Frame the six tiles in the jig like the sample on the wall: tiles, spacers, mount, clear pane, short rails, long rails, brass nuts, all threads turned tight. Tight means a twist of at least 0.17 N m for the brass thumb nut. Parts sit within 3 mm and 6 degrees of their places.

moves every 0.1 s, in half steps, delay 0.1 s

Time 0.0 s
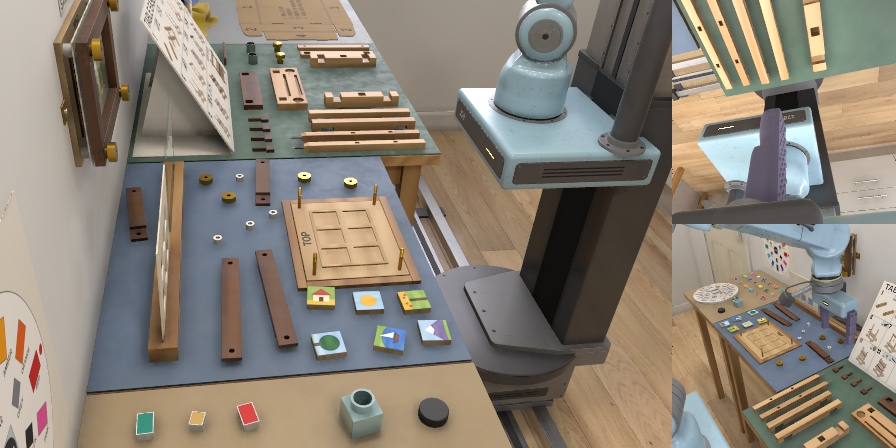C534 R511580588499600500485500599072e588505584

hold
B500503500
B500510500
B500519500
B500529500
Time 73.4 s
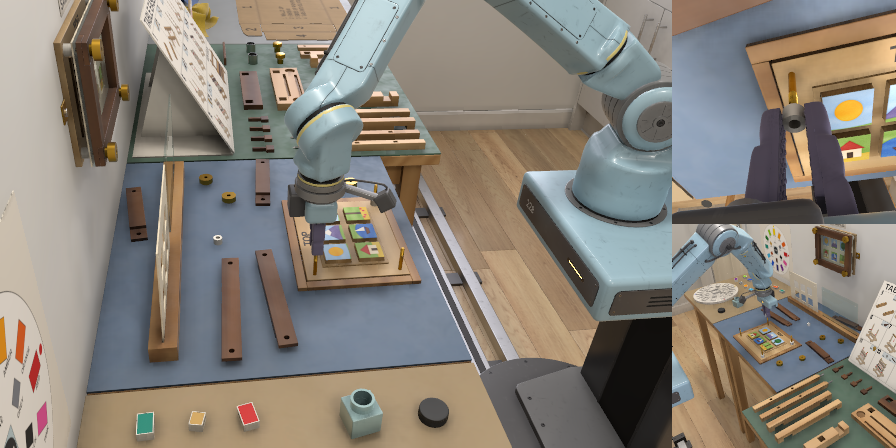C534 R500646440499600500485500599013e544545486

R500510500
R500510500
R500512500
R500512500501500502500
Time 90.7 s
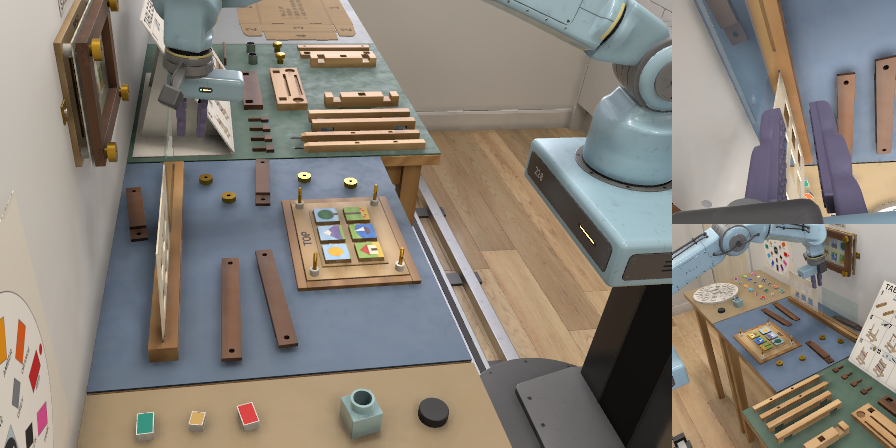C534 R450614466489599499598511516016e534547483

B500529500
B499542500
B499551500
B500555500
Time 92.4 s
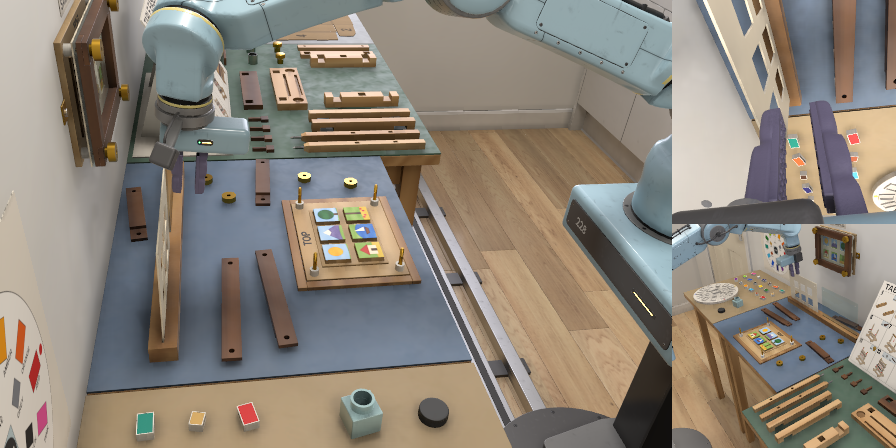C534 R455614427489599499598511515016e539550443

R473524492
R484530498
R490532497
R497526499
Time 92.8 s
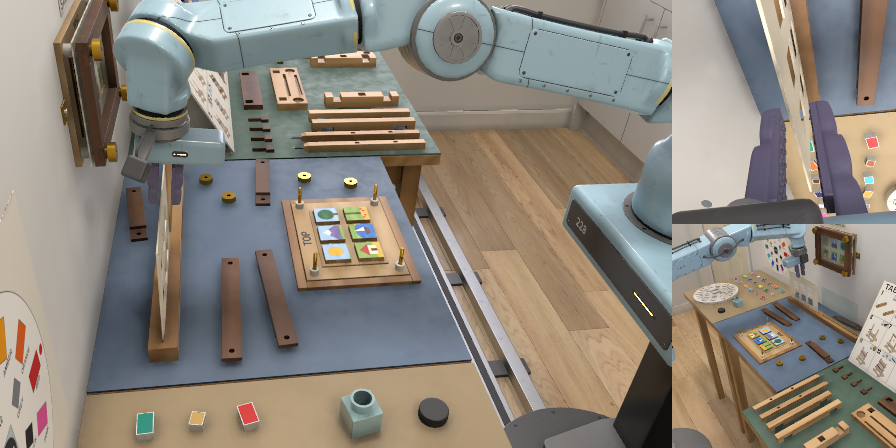C534 R449619425490599499598511516016e535565438

R497524499
R498514501
hold
hold
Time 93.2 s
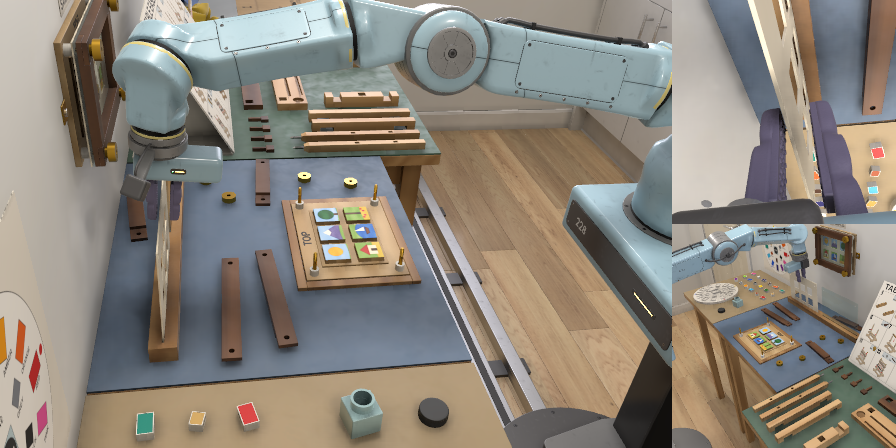C534 R448623425489599499598511516016e534568438

R500500500500500500484
hold
R500500500
hold
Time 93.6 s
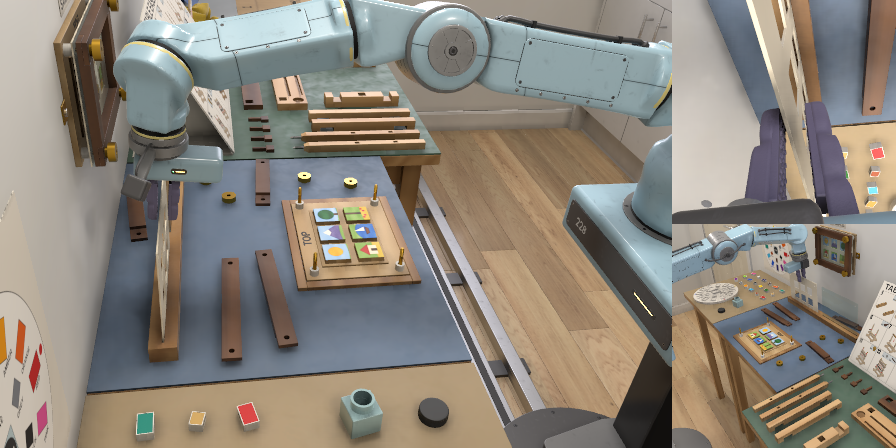C534 R448623425489599499598511516008e534568438

hold
hold
hold
R496500500499500503500
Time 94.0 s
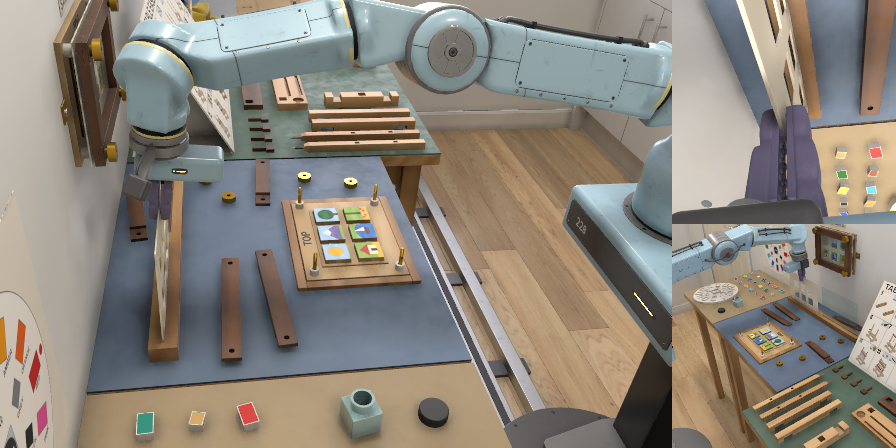C534 R448623425490599499598510516002e534568438

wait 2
R496494500
R495488498
R496480500
R498478501
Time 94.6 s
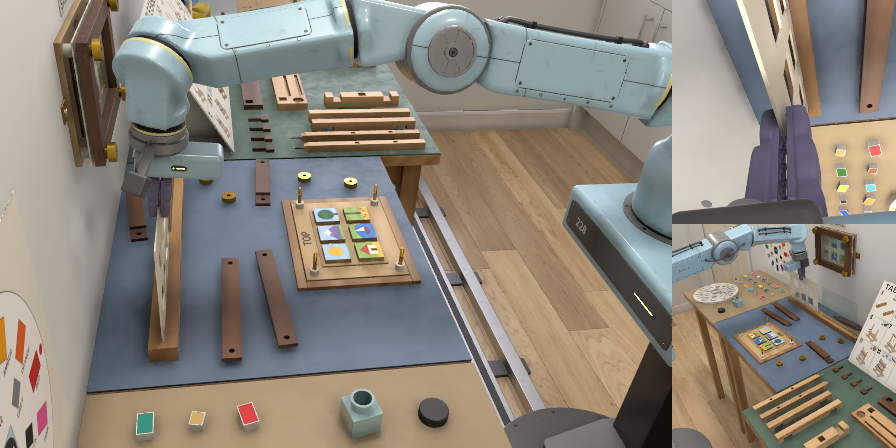C534 R448622425490600498598510516002e534568438

R505474502
R513470506500504500500
R539460517498530486500
R568454529496556469500
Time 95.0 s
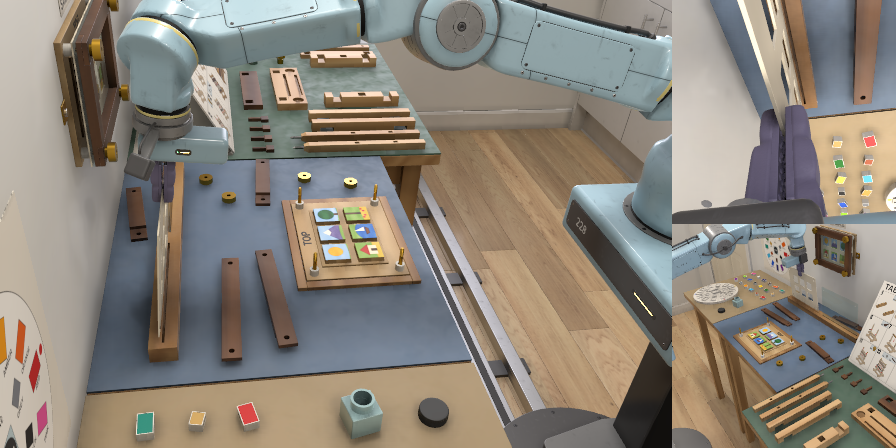C534 R450617426490599499598510515002e535561439

R581454536494564464500
R585466539491560461500
R587480540485558458500
R587494538481556458500e520458565
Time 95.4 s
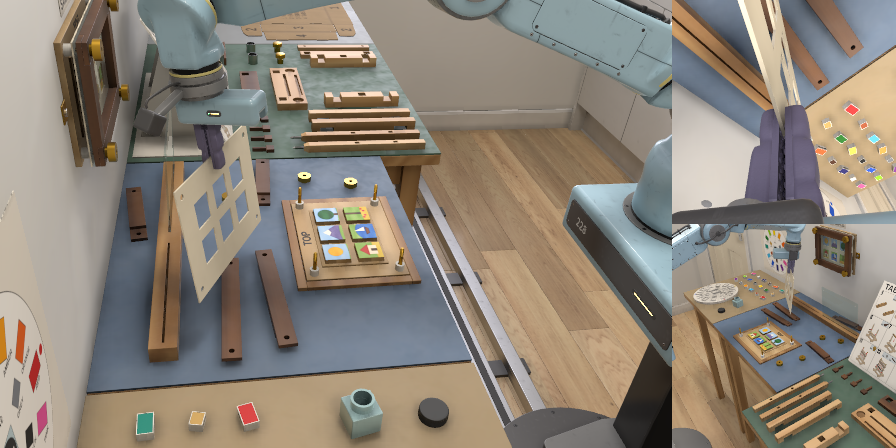C534 R468608434516598491593481467002e540548445

R583506535475554459500
R578518533468554459500
R572528529463556461500
R567534527458558465500
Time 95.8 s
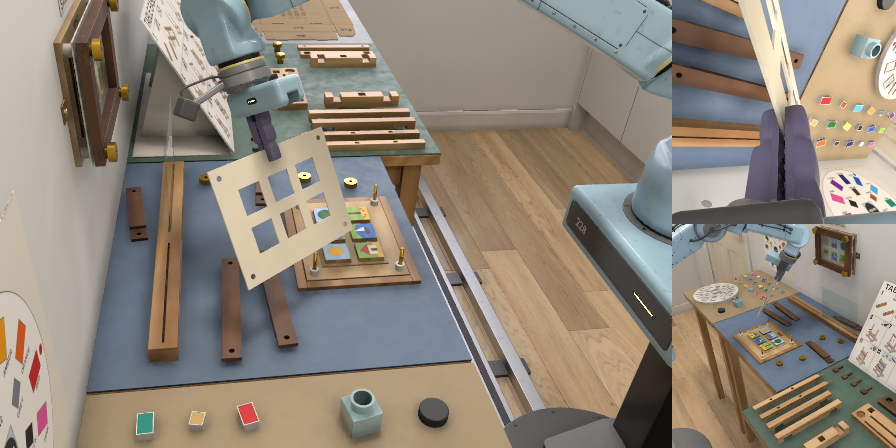C534 R486610441534585461563448442002e544540460

R560534525455558469500
R558534526453560474500
R557532529451560481500
R555526530453560485500
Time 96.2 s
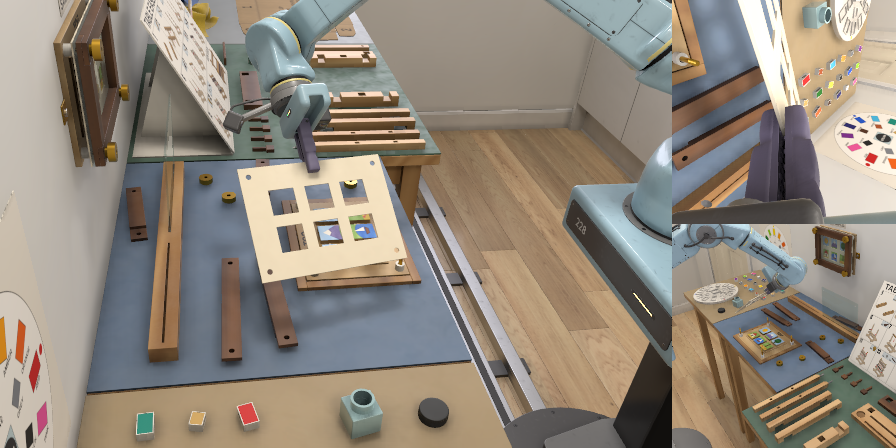C534 R497617446527562426528422444002e550539479

R554522532453562491500e553508604
R555518534458564498500e560512605
R554516537462564502500
R553518535468566506500
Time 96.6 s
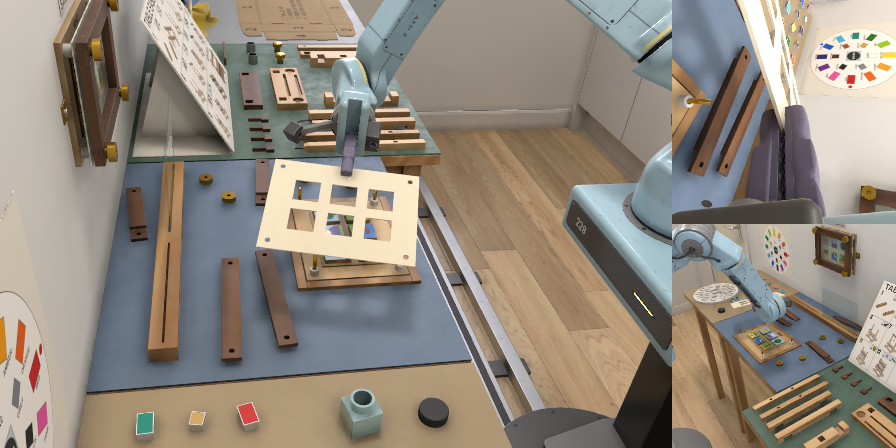C534 R511622454484528405500404472002e561540501

R546524533475566508500
R543532532480566508500
R536540531483564507500
R532546530488566507500
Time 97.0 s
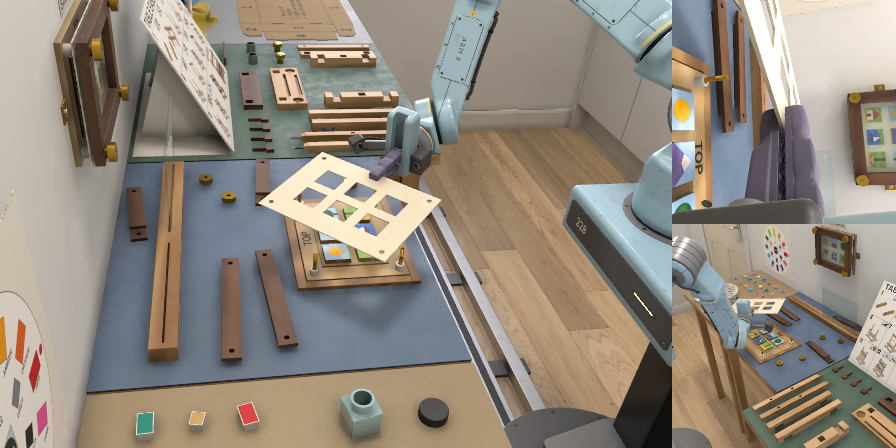C534 R521629461439509422497400491002e575548521

R525552529491566506500
R519556527493566505500
R514552524496560506500
R510544520500552504500
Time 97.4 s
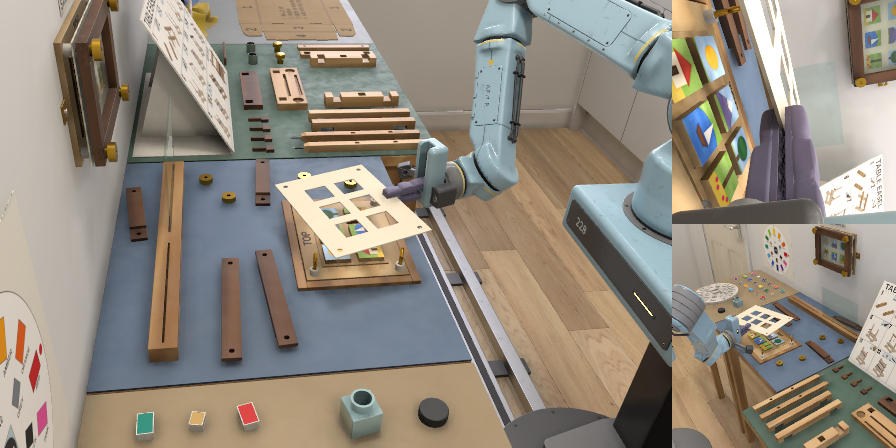C534 R526640467408502460498400499002e584572535

R506530515501538502500
R504518509501522502500e521562509
R502508506501510502500
R500502500
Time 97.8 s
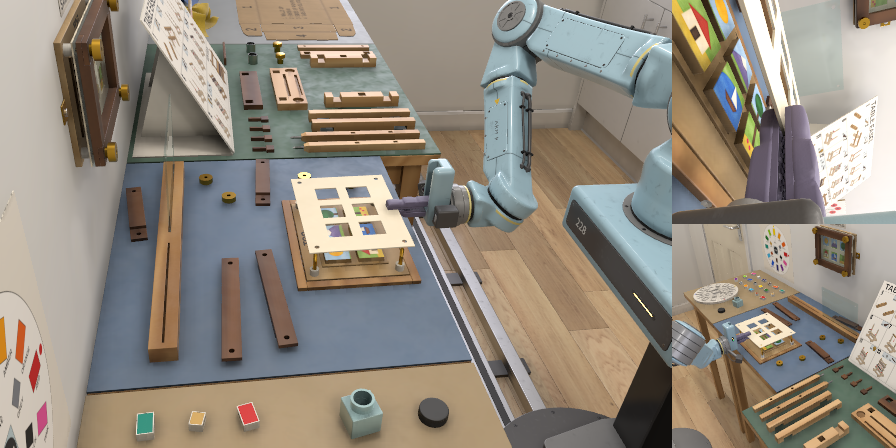C534 R528646470401500484500400499002e590593539

hold
hold
hold
R500504500
R501508502
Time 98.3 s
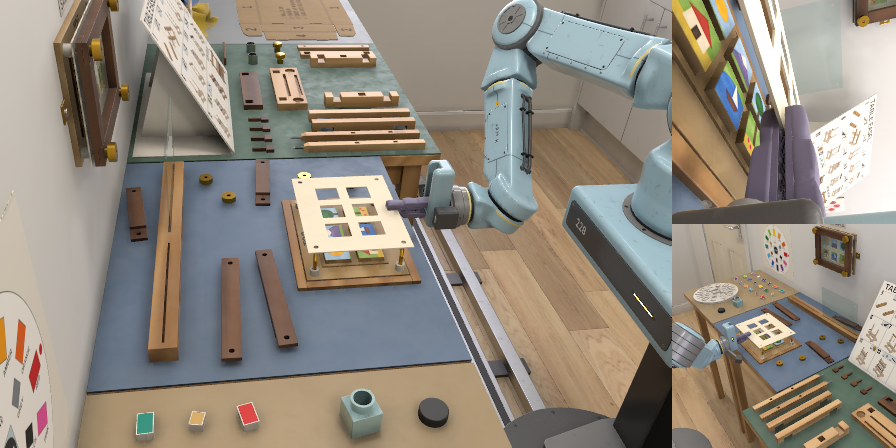C534 R528646470401500484500400499002e590594539

R501510502
R501510502
R500512500
R498512501
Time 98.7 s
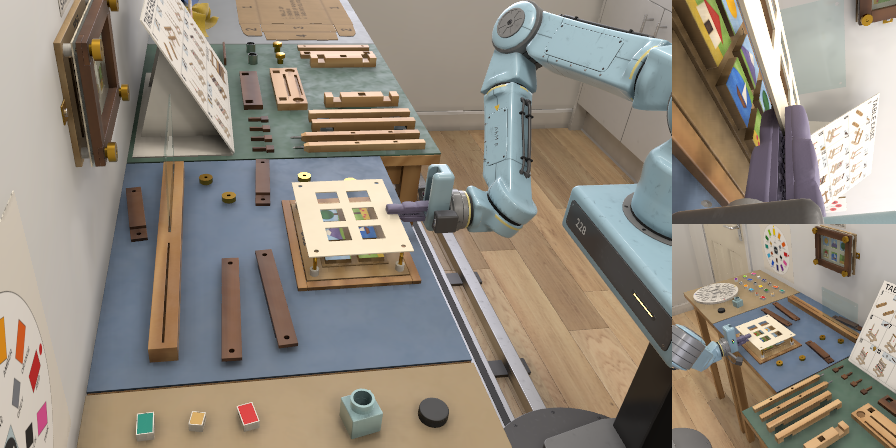C534 R528648470401500484500400499002e591596539

R500510500
R500510500
R500510500
R500510500
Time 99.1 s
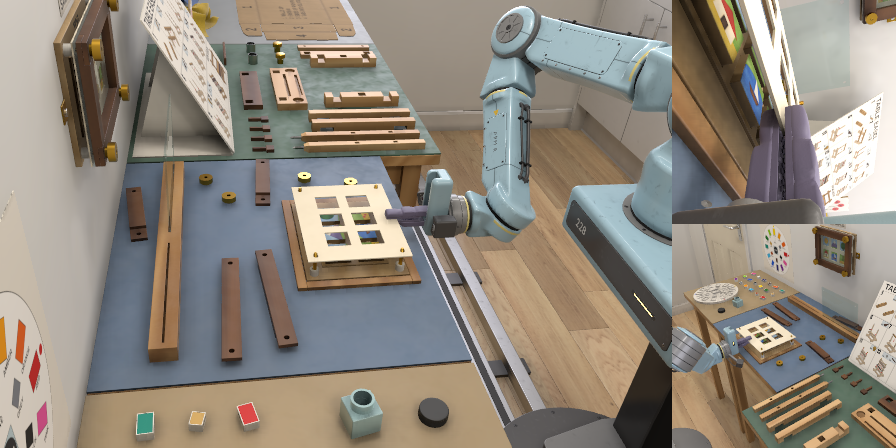C534 R528651470401500484500400499002e591598539

R500508500
R500508500
R500506500
hold
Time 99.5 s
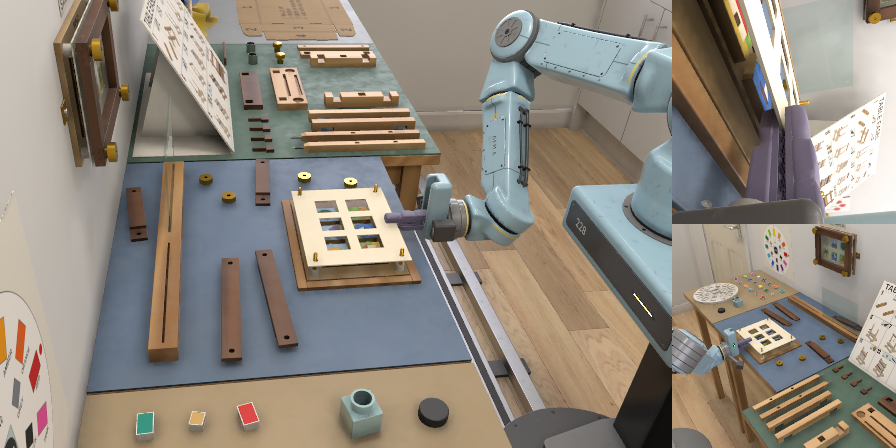C534 R528653470401500484500400499002e591600539

hold
R500508500
R500516500501500497510
R500514500
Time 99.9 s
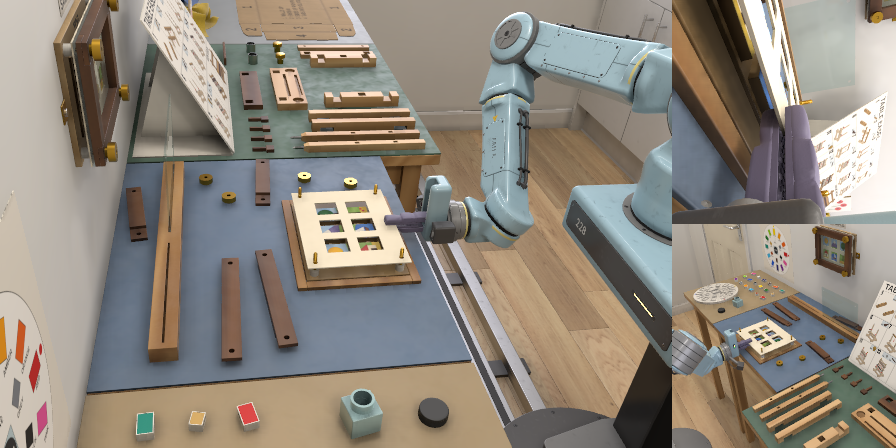C534 R528654470401500484500400499002e590600539

hold
R500500500
R500500500501502497500
R504500500502502488500
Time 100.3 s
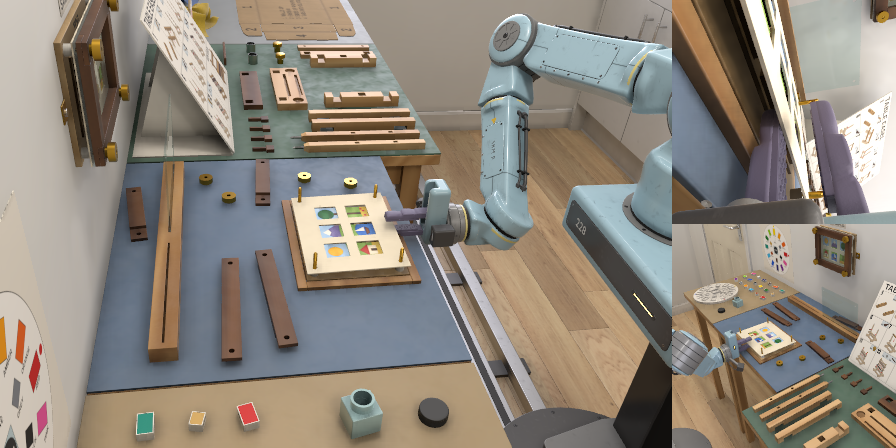C534 R528655470401501484499400499016e590601538

R512502502502500478500
R514502503505500470500e475434493
R513502501507500465500
R511504500507500463500
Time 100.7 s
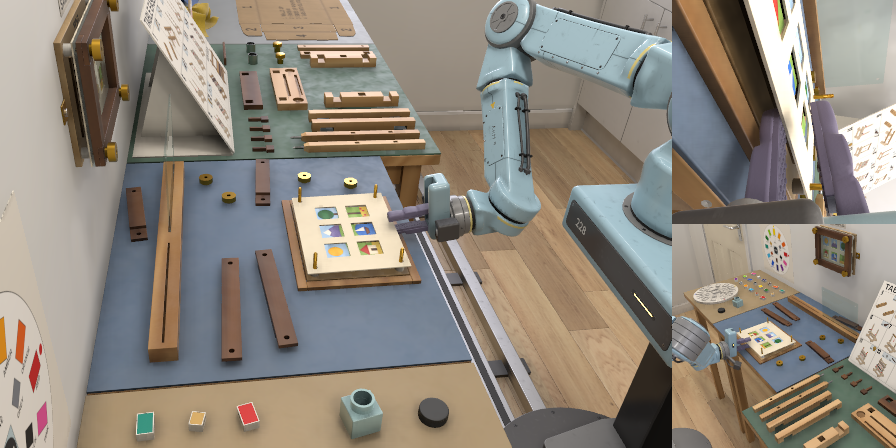C534 R530656471403520485481402496016e586592537

R512504502505500465500
R514502503504500468500
R514500503505500474500
R507500501503500486500
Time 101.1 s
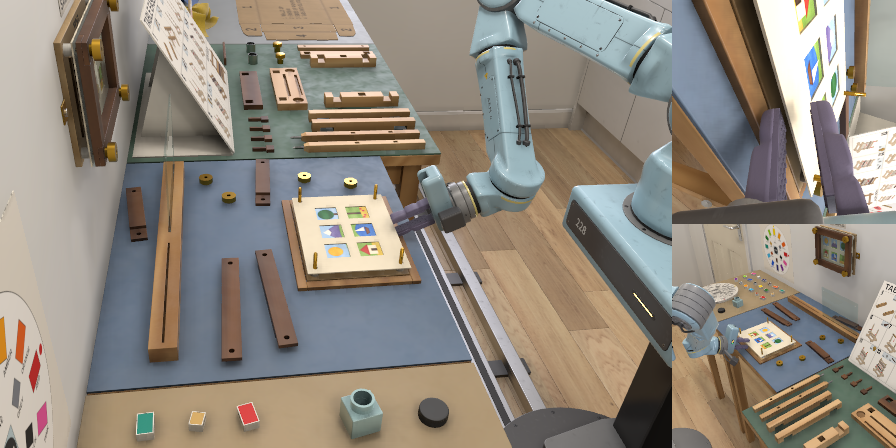C534 R533656471411543486457410493016e578574531

R503500501
hold
hold
R497482499500474500500e504444490
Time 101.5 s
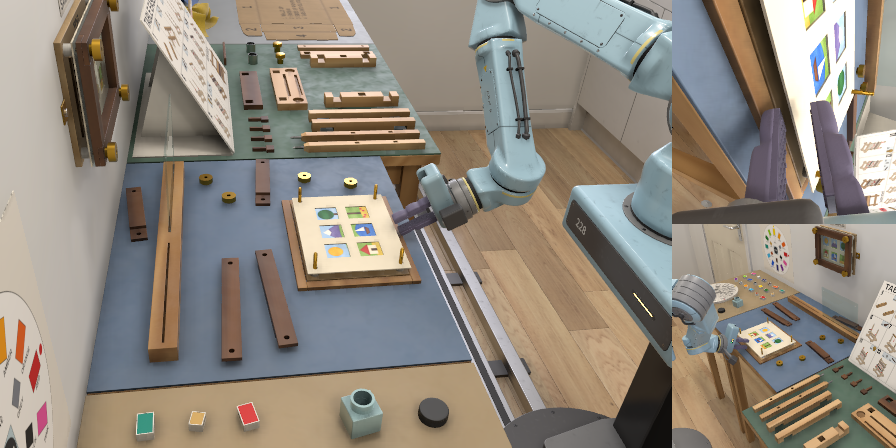C534 R534656471413547487454412492016e576569529

R495462498501448502500e517402484
R475452486513438510500e515408479
R449450471522436521500
R434450460526436526500
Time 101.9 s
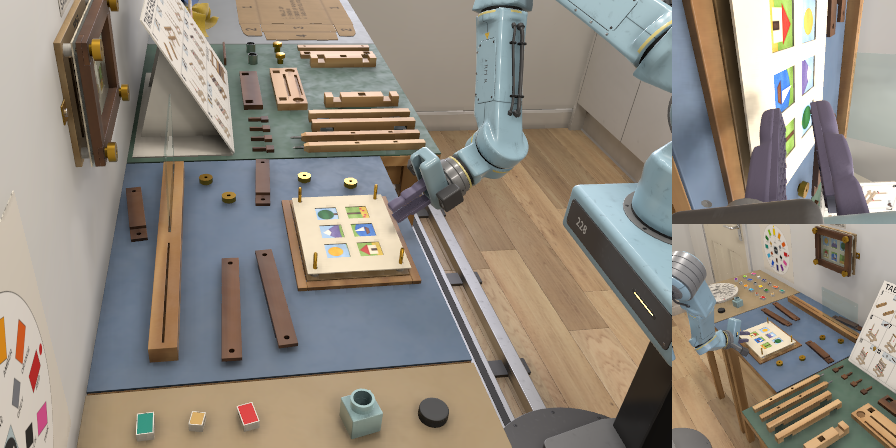C534 R529648469420544459466411471016e578554526

R432454459528438527500
R432460459530440527500
R434466460529442525500
R437472463531442522500
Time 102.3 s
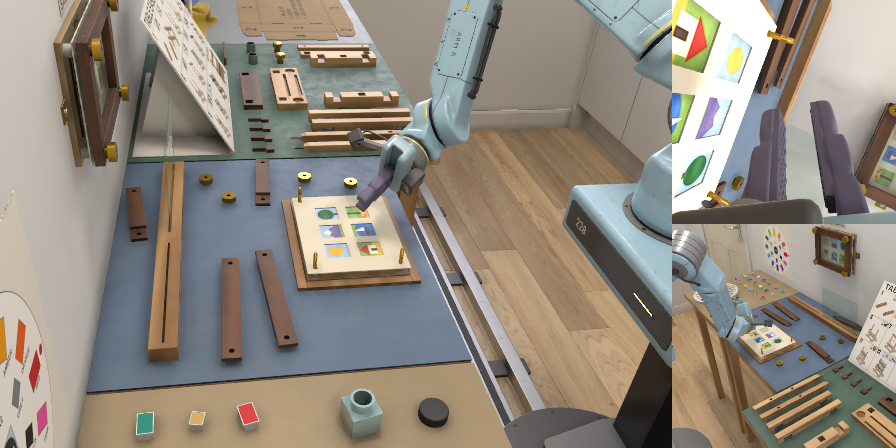C534 R514638460438542434504418443016e573544517

R437478463532442520500
R437480461532444521500
R437484463534444521500
R436482463536444520500
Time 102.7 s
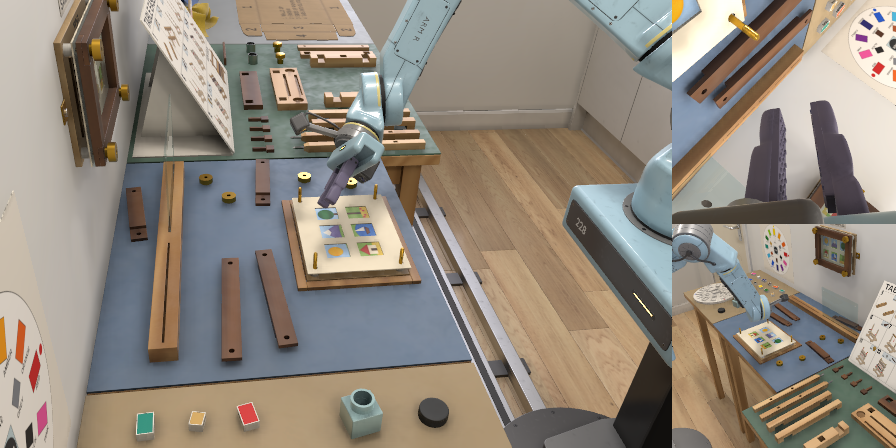C534 R500633452461552424542437435016e564539504

R437482463538444519500
R440480464540446518500
R438478465542446518500
R437476463544448519500
